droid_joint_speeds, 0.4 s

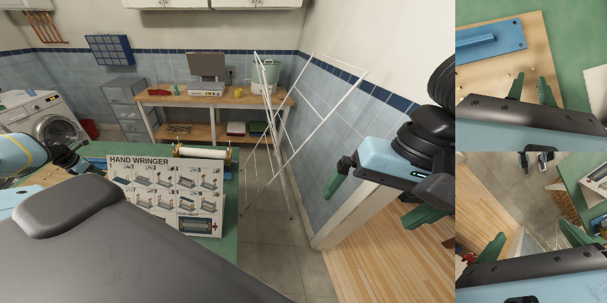R joints 101 29 -62 116 -76 115 -90, 346 -116 1193, 0 0 -100, 0 100 0, 110. L joints 65 95 -96 58 -36 45 -67, 266 792 907, 41 -3 -91, -8 -100 -1, 29. Torso joints 506. Base. Head 27 40. Camera 105 39 1441, 68 35 -64, 45 -89 0

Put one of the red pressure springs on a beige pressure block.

[0.00, 0.00, 0.00, 0.00, 0.00, 0.00, 0.00, 0.00, -0.06, -0.01, -0.52, -0.19, 1.07, -0.26, -0.47, 0.74, 0.000, 0.000, 0.000, 0.000, 0.00, 0.00]
